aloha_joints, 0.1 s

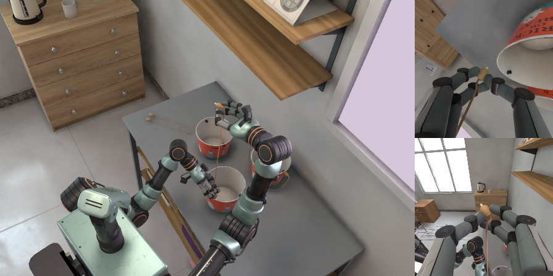R joints 83 -12 81 72 -97 74, 520 75 691, 7 98 -18, 100 -7 0, 0, tips 0 -6 144, 12 17 148, -12 -1 142. L joints 24 -3 113 45 -110 -103, 524 65 218, 24 -69 -68, 70 61 -37, 0, tips 0 8 143, 12 -14 147, -12 4 140. Torso joints 696. Base. Camera -88 -508 1576, 44 46 -77, 75 -66 4
[0.425, -0.046, 1.976, 0.782, -1.926, -1.803, 0.00, 0.000, 0.008, 0.143, 0.012, -0.014, 0.147, -0.012, 0.004, 0.140, 1.457, -0.207, 1.405, 1.251, -1.690, 1.294, 0.00, 0.000, -0.006, 0.144, 0.012, 0.017, 0.148, -0.012, -0.001, 0.142, 0.696, 0.000, 0.000, 0.000]

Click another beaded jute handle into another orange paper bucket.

[0.426, -0.023, 1.977, 0.806, -1.921, -1.795, 0.00, 0.000, -0.018, 0.125, 0.012, 0.016, 0.132, -0.012, 0.014, 0.134, 1.390, -0.170, 1.463, 1.264, -1.686, 1.292, 0.00, 0.000, 0.005, 0.138, 0.012, -0.003, 0.140, -0.012, -0.002, 0.142, 0.696, 0.000, 0.000, 0.000]
